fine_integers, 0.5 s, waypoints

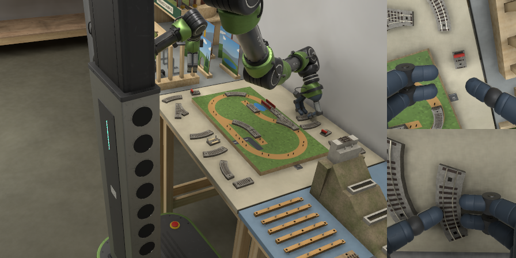R 614 -104 857, 0 -2 -100, 4 100 -2, 17, tips 0 -18 130, 12 16 131, -12 16 131. L 300 271 974, 0 0 -100, 50 87 0, 28, tips 0 23 130, 12 -22 131, -12 -22 131. Base. Camera -514 -960 1663, 47 69 -55, 84 -54 4
61449,-10422,85655,583,31404,-305,1683,0,-1763,12964,1152,1629,13112,-1152,1631,13116,29964,27088,97428,8132,30334,1,2803,0,2335,12975,1151,-2180,13093,-1152,-2176,13109,0,0,0

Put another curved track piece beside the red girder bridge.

61444,-10387,87043,567,31374,-403,183,0,-1076,12586,1151,1125,12829,-1151,1127,12832,29991,27027,97371,8131,30332,11,2814,0,2342,12969,1151,-2190,13085,-1151,-2187,13101,3,5,1
